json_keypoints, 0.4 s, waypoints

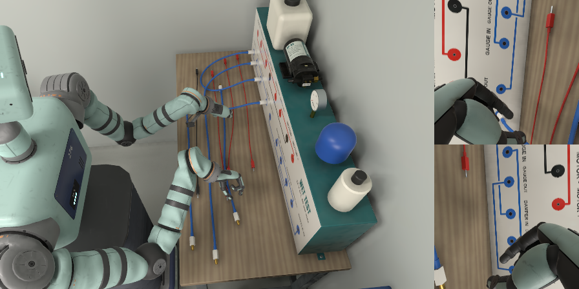R 502 30 124, 24 -52 -82, 93 37 5, 11, tips 13 22 105, 13 56 106, 6 37 62. L 499 369 124, 20 53 -82, -96 29 -4, 11, tips 13 -22 104, 13 -56 106, 6 -37 62. Base. Camera 408 -380 1011, 5 57 -82, 100 -8 0
{"right": {"points": [473.0, 92.0, 222.4, 487.6, 24.0, 123.4, 516.9, 35.5, 124.8], "thumb": [12.7, 22.3, 104.7], "index": [12.9, 56.3, 105.6], "middle": [5.5, 36.6, 61.9]}, "left": {"points": [475.0, 304.5, 222.4, 483.8, 373.3, 123.2, 513.8, 364.0, 124.5], "thumb": [12.6, -22.5, 104.4], "index": [12.6, -56.3, 105.6], "middle": [5.6, -36.8, 62.1]}, "base": [0.0, 0.0, 0.000]}

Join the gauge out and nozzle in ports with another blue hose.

{"right": {"points": [484.5, 92.9, 158.9, 483.5, 23.1, 60.0, 515.0, 27.5, 61.7], "thumb": [12.4, 21.5, 105.0], "index": [12.8, 56.8, 105.6], "middle": [5.5, 36.9, 61.2]}, "left": {"points": [489.0, 309.5, 166.3, 482.0, 378.8, 67.4, 513.3, 377.0, 68.9], "thumb": [12.5, -22.5, 104.5], "index": [12.4, -56.5, 105.2], "middle": [5.5, -36.9, 61.6]}}
